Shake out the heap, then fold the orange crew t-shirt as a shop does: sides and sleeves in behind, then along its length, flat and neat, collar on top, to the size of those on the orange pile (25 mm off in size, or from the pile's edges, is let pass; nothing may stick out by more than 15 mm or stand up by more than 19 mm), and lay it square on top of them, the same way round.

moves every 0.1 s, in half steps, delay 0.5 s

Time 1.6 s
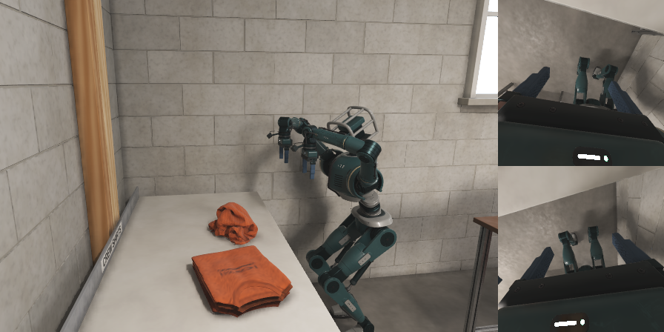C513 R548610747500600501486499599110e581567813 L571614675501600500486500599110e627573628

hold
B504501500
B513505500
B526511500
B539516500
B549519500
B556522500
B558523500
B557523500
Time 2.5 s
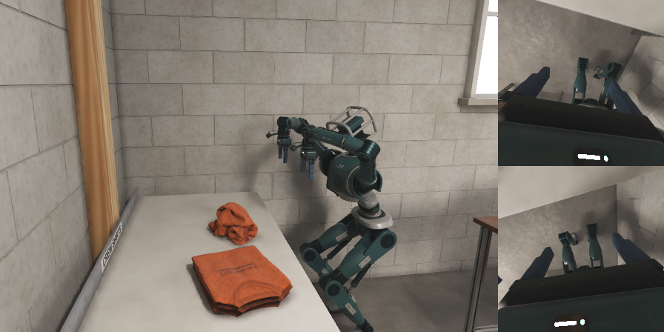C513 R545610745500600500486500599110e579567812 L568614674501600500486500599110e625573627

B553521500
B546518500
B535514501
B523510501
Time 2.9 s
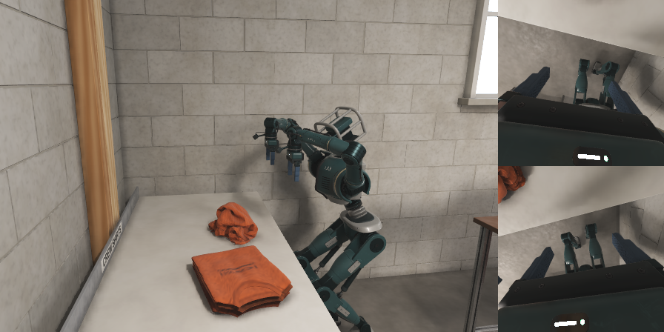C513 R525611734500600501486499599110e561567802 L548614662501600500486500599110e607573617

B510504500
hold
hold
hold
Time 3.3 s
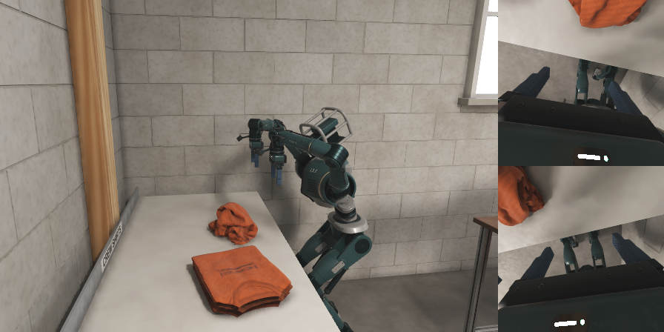C513 R504611722500600501486499599110e539567789 L528614650501600500486500599110e586573605

hold
hold
hold
L490510494500514500497
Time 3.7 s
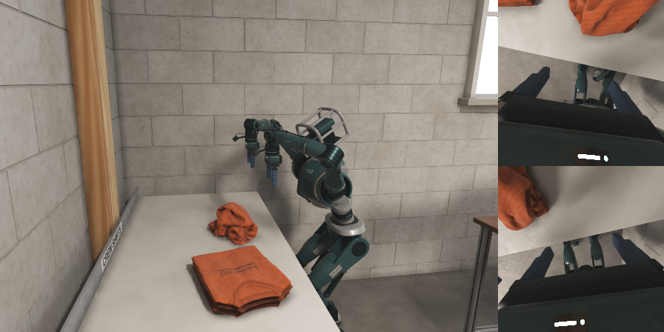C513 R501610720500600501486499599110e533567786 L524614648501600500486500599110e580573601

L481522489500530500494
L478526487500536500500
L478526487500536500496
L478524487500534500500
L478524487500534500497
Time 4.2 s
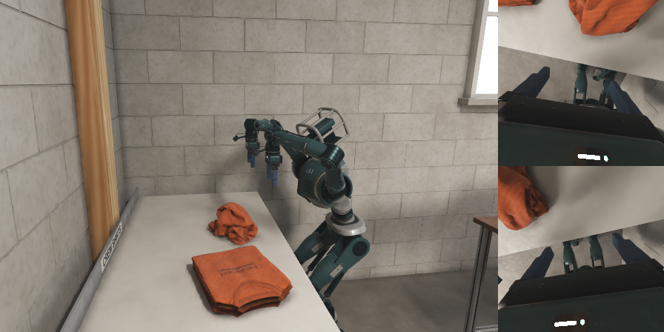C513 R501610720500600501486499599110e534567786 L524614648501600500486500599110e580573601

L475524486498536501500
L476526488498536501497
L478526487500534500500
L478526487501534502497
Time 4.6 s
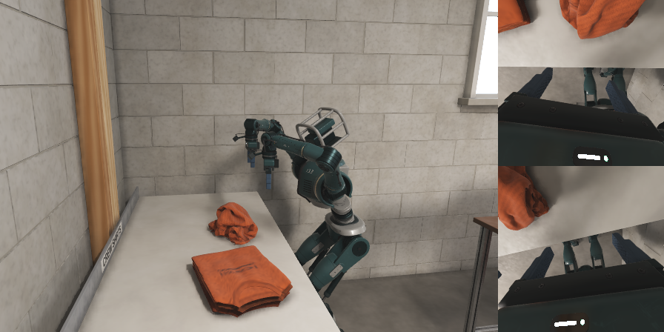C513 R501610720500600501486499599110e534567786 L520619646501600500510500600100e577576600

L478526487501536502500
L478524487500536500497e483522493
L478524487500534500500
L478526487500534500496
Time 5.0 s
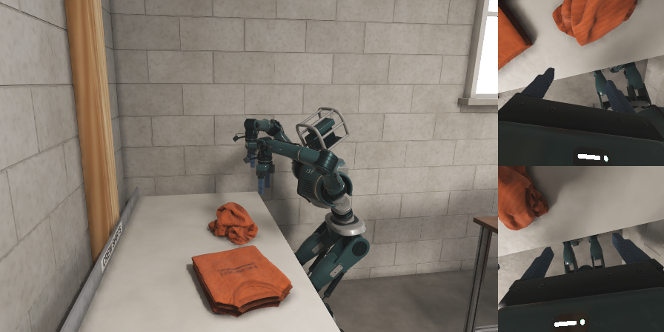C513 R501610720500600501486499599110e534567786 L515624643501600500535500594094e574579599

L478526487498534501500
L478524487498534501497
L476524488500536500500
L476526488500536500497
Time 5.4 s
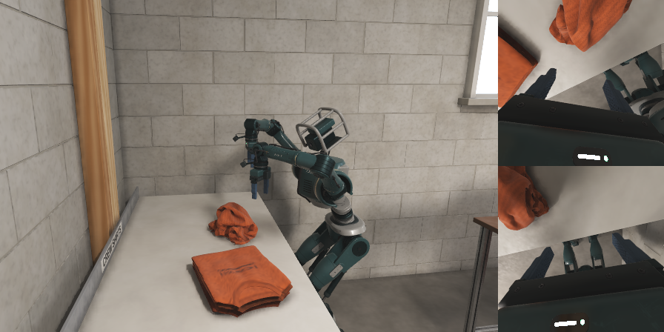C513 R501610720500600501486499599110e534567786 L510630640501600500558499581088e571583597

L478526487500536500500
L478526487500536500497
L478524487501534502500
L478526487499534503496
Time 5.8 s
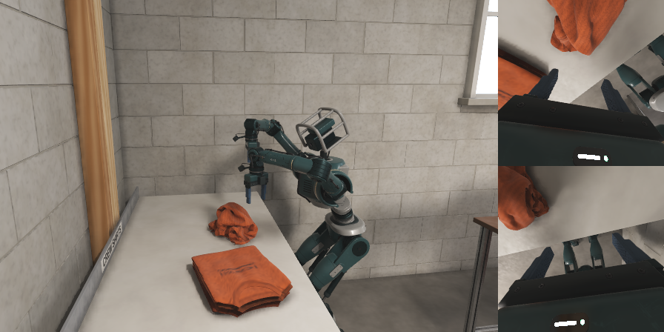C513 R501610720500600501486499599110e534567786 L505635637500600500577500564081e568587597

L478526487498534501500
L478524489500532500500
L486514494500522500500
hold
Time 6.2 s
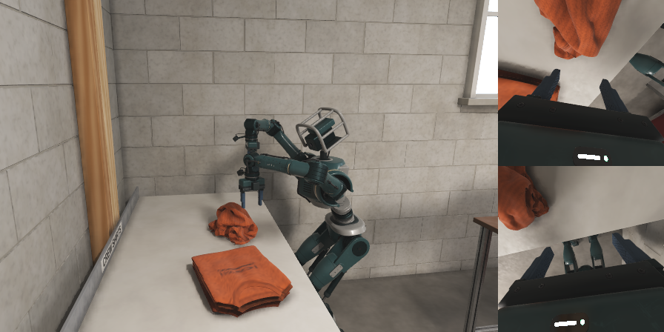C513 R501610720500600501486499599110e534567786 L501641634501600500591499541075e564590597

L500500500
hold
L500504500
L494522501
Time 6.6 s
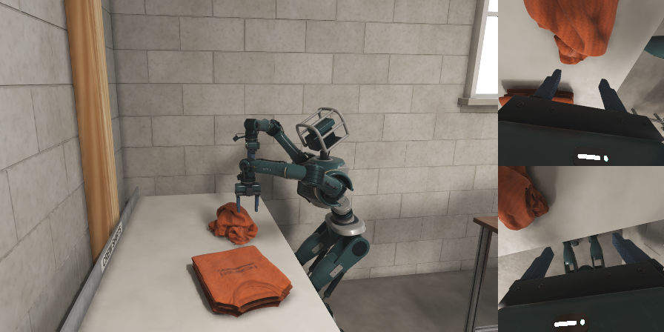C513 R501610720500600501486499599110e534567786 L496646632500600500598500517071e562592597

L488544504500500500497
L485554506e486506507
L485554506500500500496e485500510
L484554504e484504508
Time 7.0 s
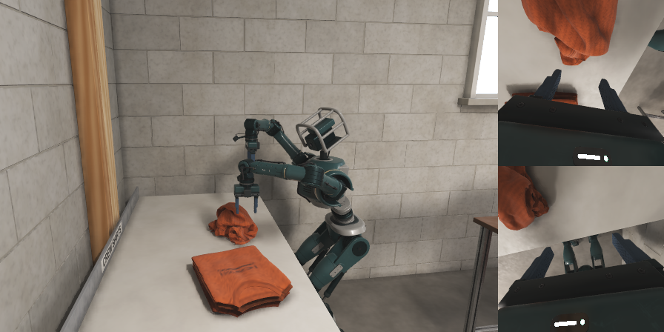C513 R501610720500600501486499599110e534567786 L495647631500600500599500513071e561593597

L486554503
L490554503
L495552503
L499552503
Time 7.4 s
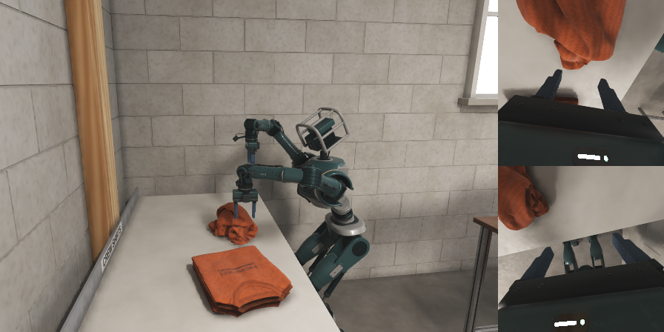C513 R501611720500600501486499599110e534568786 L493655632500600500599500513068e559594598

L501548502
L501532502e496504502
Le499496503
hold
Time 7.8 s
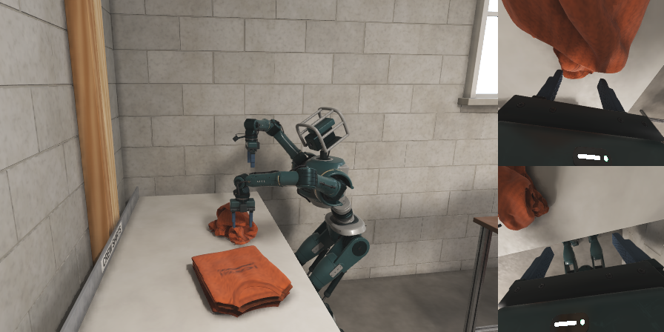C513 R501611720500600501486499599110e534567786 L490666633501600500599499514066e555596599

hold
hold
L500500500500500500460
L500500500500500500460
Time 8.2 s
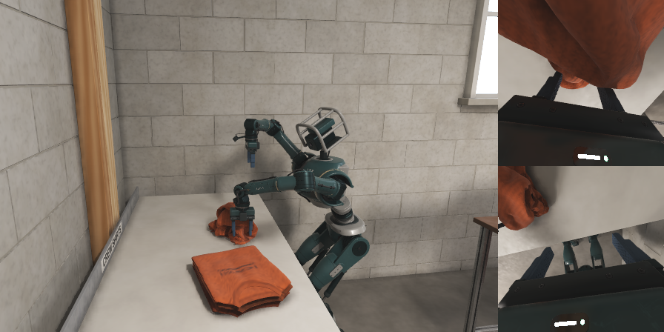C513 R501611720500600501486499599110e534567786 L491676633501600500599499514066e553599600

L500500500500500500460
L500500500500500500460
L500500500500500500460
L500500500500500500467
hold
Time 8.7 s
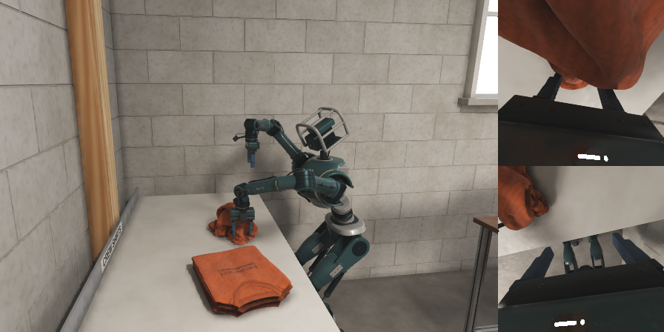C513 R501610720500600501486499599110e534567786 L491676633500600500599500513061e553598600

hold
hold
hold
hold
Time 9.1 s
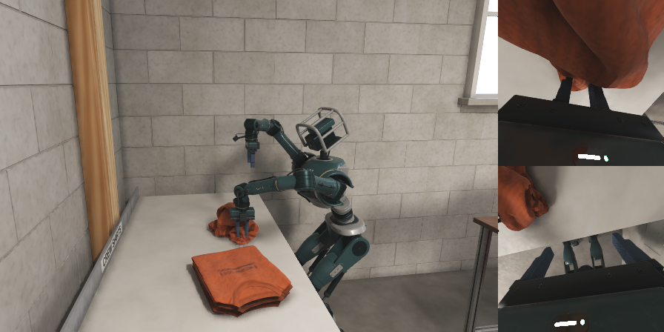C513 R501610720500600501486499599110e534567786 L491676633500600500599500513025e553598600

hold
hold
R500496500 L500496500
R500488500e500488500 L500488500e502488499
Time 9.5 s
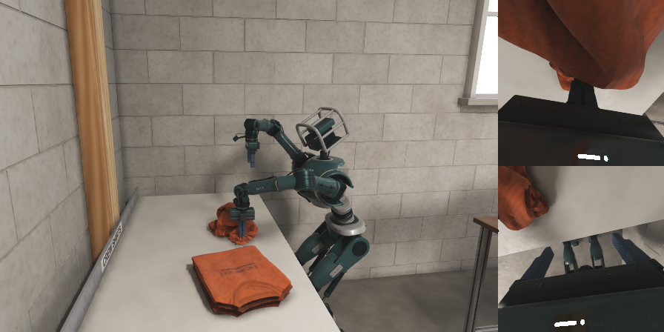C513 R501610720500600501486499599110e534567786 L491676633500600500599500513003e553598600

R500476500e500476500 L500476500e502474499
R500466500e500464500 L500466500e500464500
R500458500e500460500 L500456500e502458499
R500448500e501456497 L500448500e502452499
R500448500e501456497 L500448500e502452499
R500452500e502456499 L500452500e502456499
R500456500e500458500 L499456498e502458499
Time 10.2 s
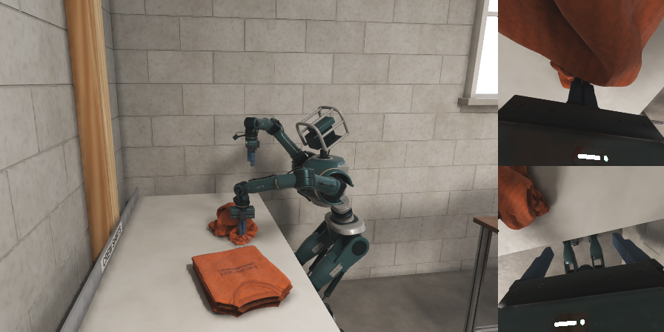C513 R501608720500600501486499599110e534565786 L491673633500600500599500513003e554596600

R500460500e500458500 L499462498e500458500
R500460500e500458500 L500460500e500458500
R500458500e500458500 L501458502e502458499
R500458500e500458500 L500458500e502458499
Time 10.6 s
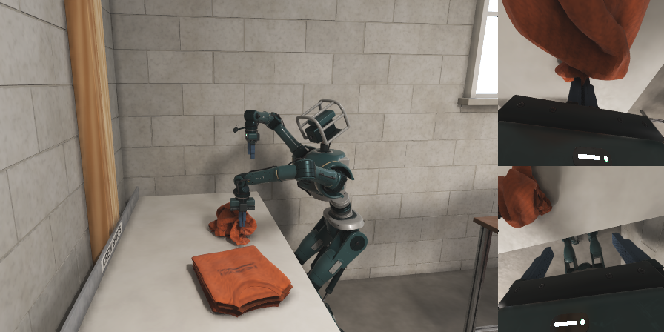C513 R501597720500600501486499599110e534556786 L491662633500600500599500513003e554586600

R502460499e500458500 L500458500e502458499
R500460500e500458500 L500458500e502458499
R500456500e500458500 L500458500e502458499
R500458500e500458500 L500458500e500458500
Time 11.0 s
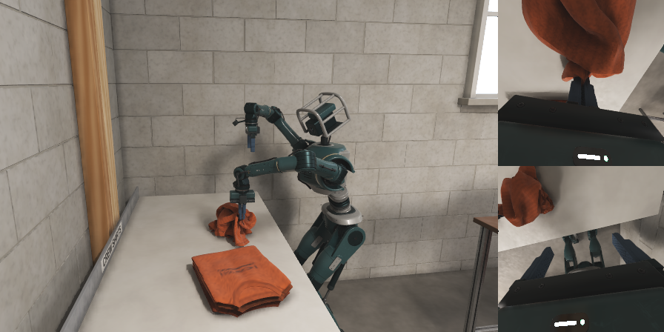C513 R501588720500600501486499599110e534547786 L490653633500600500599500513003e554577600

R500460500e500458500 L500460500e500458500
R500460500e500458500 L500460500e500458500
R500458500e500458500 L500458500e502458499
R500458500e500458500 L500458500e502458499
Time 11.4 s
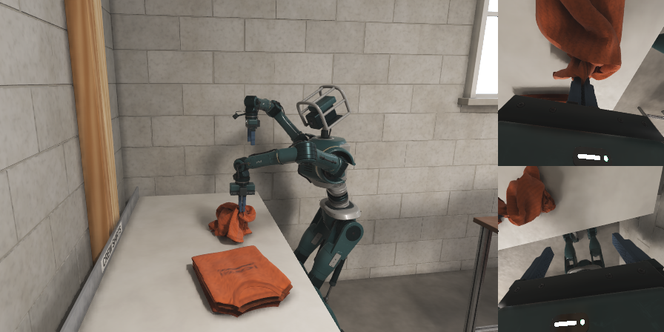C513 R501579720500600501486499599110e534538786 L491644633500600500599500513003e554568600

R500460500e498460501 L500460500e500458500
R500466500e498460501 L500466500e500460500
R500476500e497464504 L500476500e497468499
R500486500 L500486500e499482498
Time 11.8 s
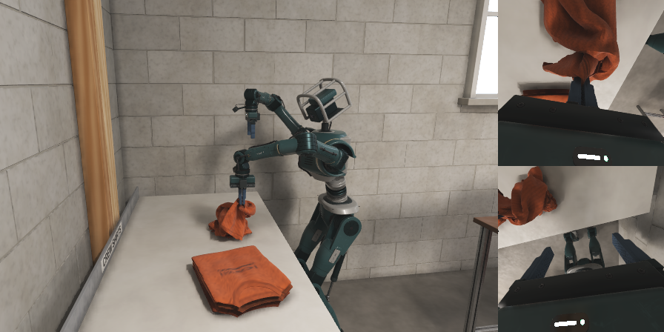C513 R501571720500600501486499599110e534529786 L491636633500600500599500513003e554559600

hold
hold
hold
hold
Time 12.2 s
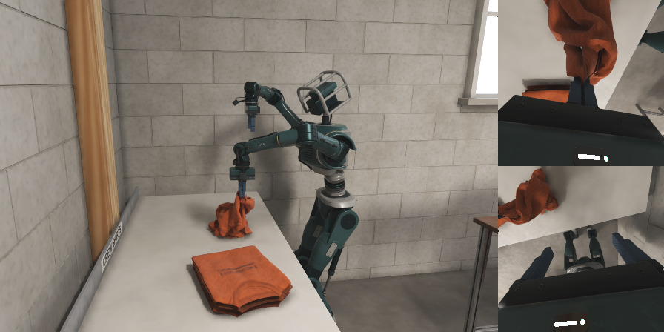C513 R501562720500600501486499599110e534520786 L491627633500600500599500513003e554551600

hold
hold
hold
hold
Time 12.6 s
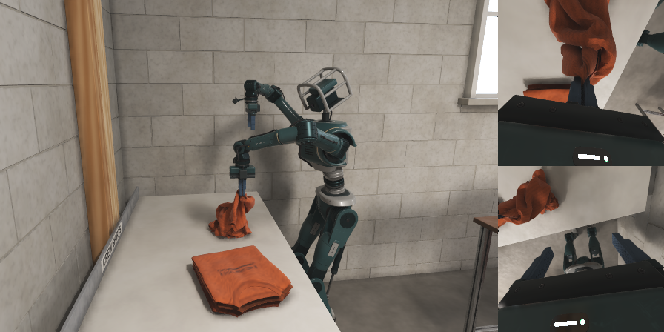C513 R501561720500600501486499599110e534517786 L491626633500600500599500513003e553549600

hold
R500500500
hold
hold
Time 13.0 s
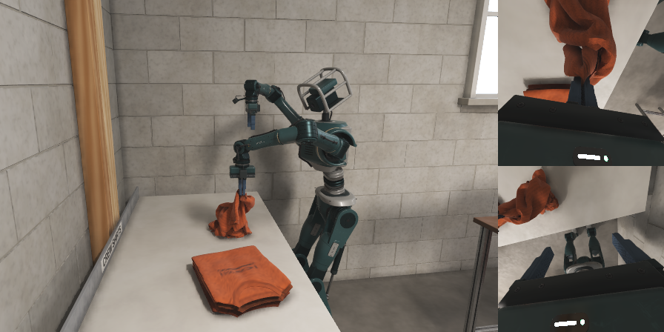C513 R501561720500600501486499599110e534517786 L491626633500600500599500513003e553549600

hold
hold
hold
hold
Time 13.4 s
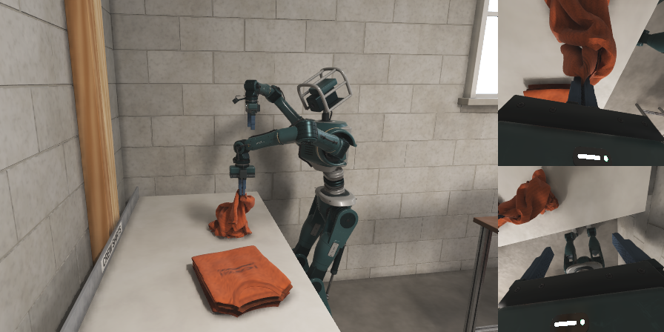C513 R501561720500600501486499599110e534517786 L491625633500600500599500513003e553548600

hold
hold
hold
hold
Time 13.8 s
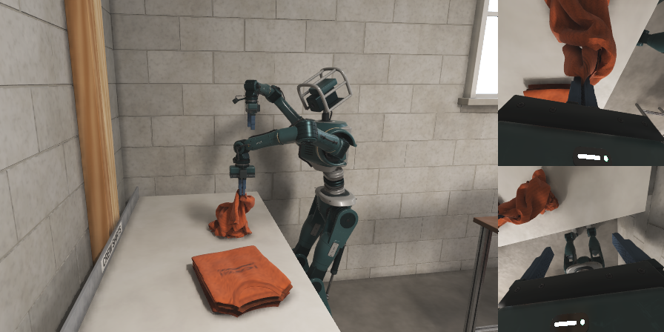C513 R501561720500600501486499599110e534517786 L491625633500600500599500513003e553548600

hold
hold
hold
hold
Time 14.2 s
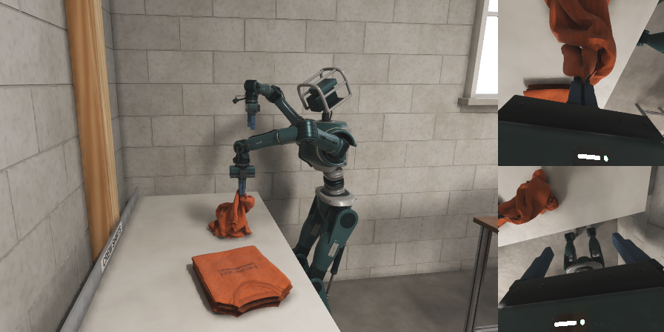C513 R501561720500600501486499599110e534517786 L491625633500600500599500513003e553548600

hold
hold
hold
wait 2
R502502495496500497500
